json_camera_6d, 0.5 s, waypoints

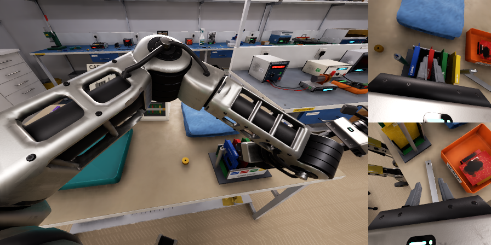R 456 92 439, -57 54 63, 23 -62 75, 42. L 195 84 414, -9 14 99, 99 -9 11, 11. Base. Head 16 40. Camera 443, 0 -77 -64
{"right": {"position": [0.456, 0.092, 0.439], "rotation": [-0.790, -0.569, -0.229, 0.234, -0.624, 0.746], "gripper": 0.042}, "left": {"position": [0.195, 0.084, 0.414], "rotation": [-0.103, -0.986, 0.128, 0.990, -0.089, 0.108], "gripper": 0.011}, "base": [0.000, 0.000, 0.000], "head": [0.271, 0.700]}

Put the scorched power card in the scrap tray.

{"right": {"position": [0.456, 0.092, 0.440], "rotation": [-0.789, -0.570, -0.228, 0.234, -0.622, 0.747], "gripper": 0.042}, "left": {"position": [0.194, 0.085, 0.415], "rotation": [-0.102, -0.986, 0.135, 0.990, -0.087, 0.108], "gripper": 0.000}, "base": [0.000, 0.000, 0.000], "head": [0.270, 0.700]}
